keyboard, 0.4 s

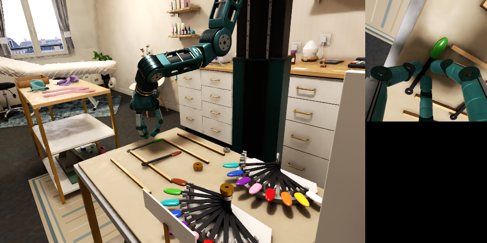R -143 327 763, 0 100 0, 62 0 -78, 16, tips 0 -16 152, 14 8 153, -14 8 153. Base. Camera 377, -2 35 93, 100 6 0

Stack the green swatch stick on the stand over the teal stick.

> a4 f4 s9 e1
